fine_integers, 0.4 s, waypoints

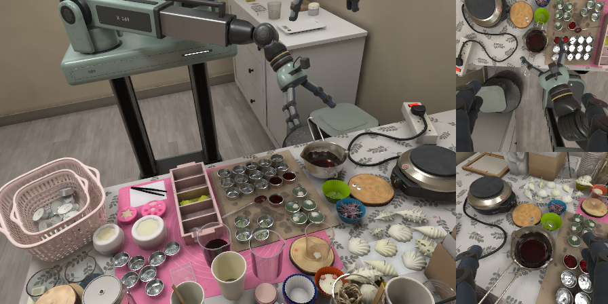R 572 391 171, 66 30 -69, 43 -90 2, 126, tips 0 -75 145, 12 74 147, -12 74 146. L 519 424 417, 0 0 -100, 0 -100 0, 126, tips 0 75 145, 12 -74 147, -12 -74 147. Camera 1255 39 638, -78 13 -61, 23 97 -9
57163,39105,17058,-26769,-6250,-11617,12610,0,-7521,14541,1152,7392,14679,-1152,7424,14639,51943,42434,41673,-31402,-1,-74,12610,0,7515,14543,1152,-7410,14652,-1151,-7410,14652

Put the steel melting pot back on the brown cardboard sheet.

done
